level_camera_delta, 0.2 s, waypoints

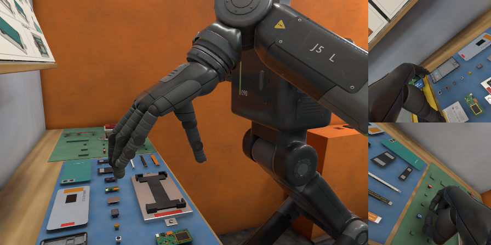R -178 280 874, -4 100 -3, -96 -5 -29, 4, tips 18 33 106, 18 61 108, 7 43 74, -10 40 66, -22 40 59. L -28 129 323, 0 100 0, 95 0 30, 96, tips 15 12 123, 21 -106 124, 4 -106 125, -13 -107 122, -28 -104 102. Base. Camera 316, 1 23 97, 100 -3 0

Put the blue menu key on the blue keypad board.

R505510493501500501499t500501500i500500500m500500499r500500500l500500500 L500500501500500500500 B501500500
